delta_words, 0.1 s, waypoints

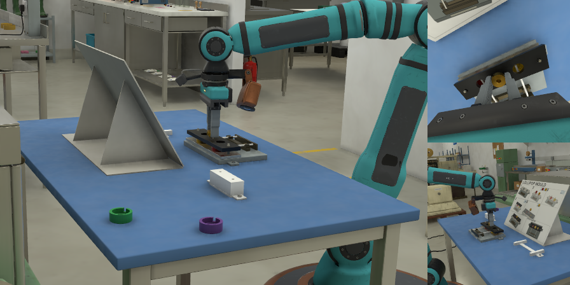R 11 416 1794, 0 100 0, -25 0 97, 27. Camera 476, 1 24 97, 100 -3 0

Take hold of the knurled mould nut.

R down 1 tipaway 0 close 10
